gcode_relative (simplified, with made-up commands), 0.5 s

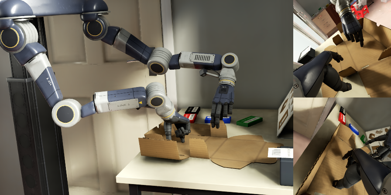R 477 111 17, 9 0 -100, 4 100 0, 52, tips 16 1 124, 15 92 125, 6 44 74, -10 40 66, -21 39 60. L 583 263 69, -7 -1 -100, -15 99 0, 81, tips 15 0 124, 23 -95 126, 6 -97 125, -10 -40 66, -22 -39 60. Base. Camera 1125 -1115 498, -52 83 -21, 85 51 -7

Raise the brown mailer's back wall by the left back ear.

T1 G91 G1 X0.0 Y0.0 Z0.0 A0.0 B0.0 C0.0 S36.8
T1 M100 (thumb) 0.0 1.2 -0.1
T2 G91 G1 X0.2 Y-1.0 Z-7.4 A0.0 B0.0 C-0.5 S62.6
T2 M100 (thumb) 0.0 -7.3 -0.1
T2 M100 (index) 0.0 7.2 0.1
T2 M100 (middle) 0.0 8.1 0.0
